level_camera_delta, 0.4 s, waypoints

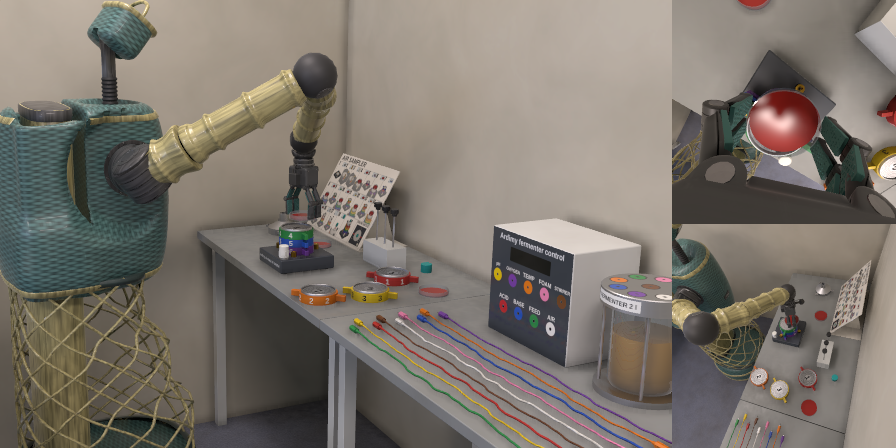R -93 614 2732, 0 100 0, 72 0 -69, 86. Base. Camera 780, 0 23 97, 100 -2 0

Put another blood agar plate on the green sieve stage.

R489503490500500500498 B500500500
